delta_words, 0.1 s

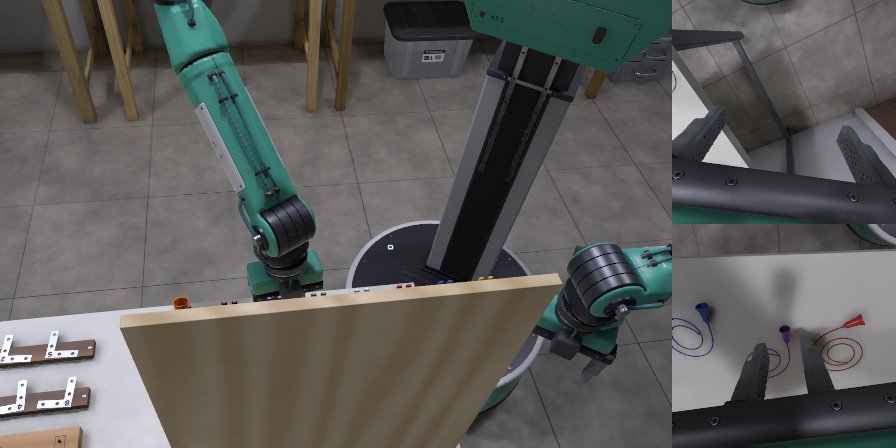R -25 861 513, 3 100 -9, 95 0 30, 31. L 376 797 415, 0 100 0, 90 0 -44, 110. Base. Camera 923, 5 77 64, 100 -7 0

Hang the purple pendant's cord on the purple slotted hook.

R right 1 down 25 tipaway 0 L right 0 B500500500
